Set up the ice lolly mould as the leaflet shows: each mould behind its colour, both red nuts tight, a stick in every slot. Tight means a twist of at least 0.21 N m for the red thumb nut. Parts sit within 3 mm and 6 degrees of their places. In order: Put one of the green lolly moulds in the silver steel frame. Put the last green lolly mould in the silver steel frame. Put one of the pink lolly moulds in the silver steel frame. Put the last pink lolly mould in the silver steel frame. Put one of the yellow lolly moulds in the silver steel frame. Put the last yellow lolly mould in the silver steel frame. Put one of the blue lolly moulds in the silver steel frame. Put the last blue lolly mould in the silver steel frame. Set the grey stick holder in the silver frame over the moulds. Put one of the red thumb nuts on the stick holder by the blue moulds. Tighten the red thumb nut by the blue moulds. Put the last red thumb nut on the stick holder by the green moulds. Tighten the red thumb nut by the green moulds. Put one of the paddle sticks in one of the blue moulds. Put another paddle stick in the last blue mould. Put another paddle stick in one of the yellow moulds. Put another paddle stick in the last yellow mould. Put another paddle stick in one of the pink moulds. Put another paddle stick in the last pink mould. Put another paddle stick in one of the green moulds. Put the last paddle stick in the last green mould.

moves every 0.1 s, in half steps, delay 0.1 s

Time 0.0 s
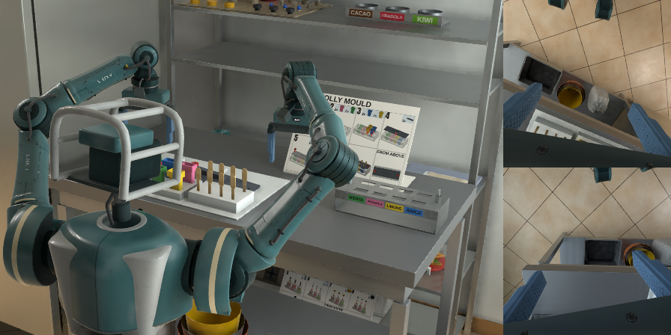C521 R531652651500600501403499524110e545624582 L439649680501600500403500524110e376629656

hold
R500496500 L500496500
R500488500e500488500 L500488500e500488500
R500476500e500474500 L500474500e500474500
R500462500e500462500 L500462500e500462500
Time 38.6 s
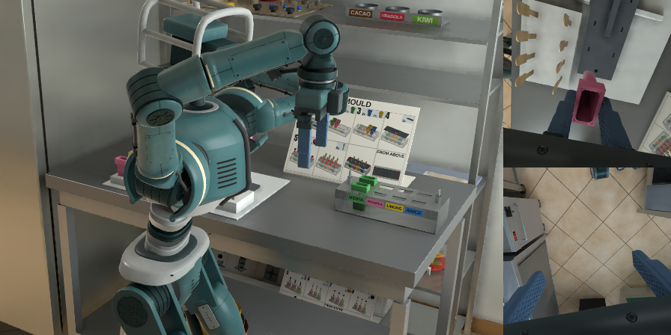C521 R532610554501600500532499595110e462583547 L500681782499600500548500588029e562637745

L612500479e540496395
L612500479e528478397
L612500479
L612498479
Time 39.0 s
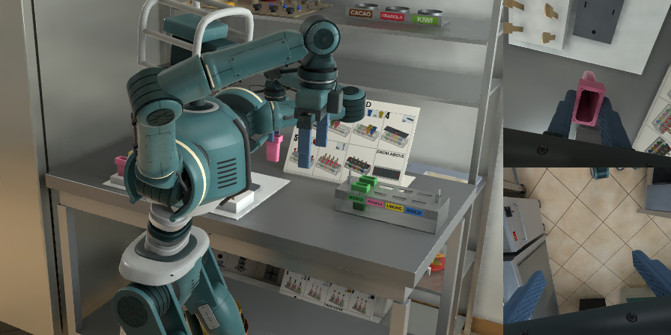C521 R532610554501600500532499595110e462583547 L524681778499600500548500588029e571635723

L612500479
L612500479
L612500479
L612498479
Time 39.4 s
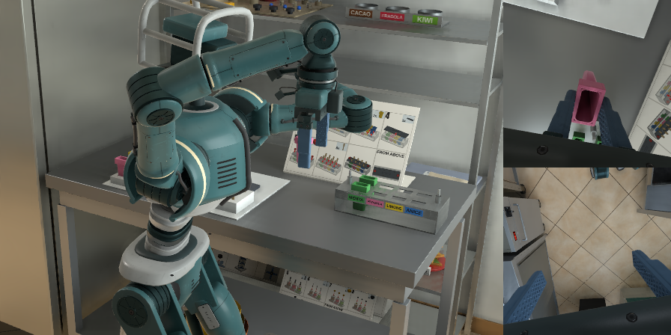C521 R532610554501600500532499595110e462583547 L551681773499600501548500588029e573637702

L612498479
L612500479
L610500478
L612500479
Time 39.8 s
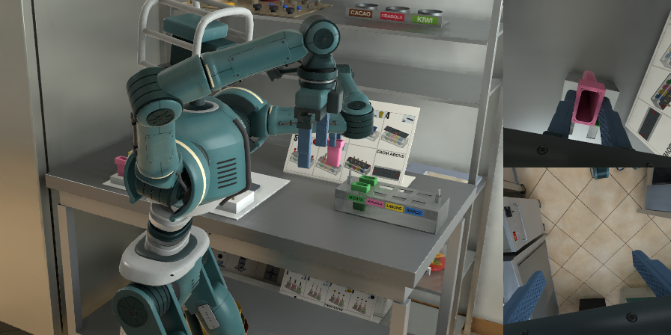C521 R532610554501600500532499595110e462583547 L571681769499600501548500588029e572637695

L611500481
L611500481
L608498481
L594498483
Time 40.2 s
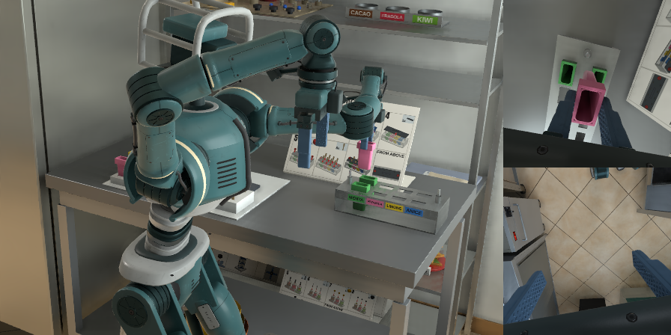C521 R532610554501600500532499595110e462583547 L595681765499600501548500587029e572637693

L576500487
L551506492
L527512496
L509510500
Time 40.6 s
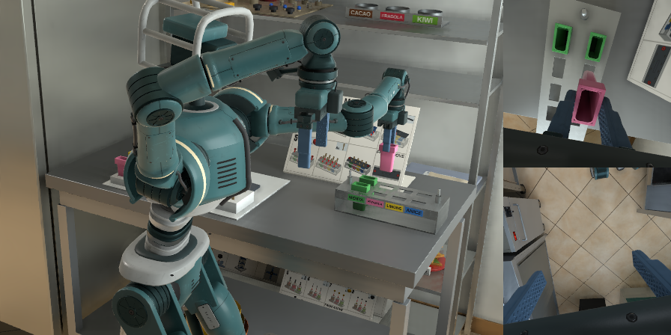C521 R532610554501600500532499595110e462583547 L609682762499600501548500588029e573637697

L502504501
hold
hold
L500512500
L500528500
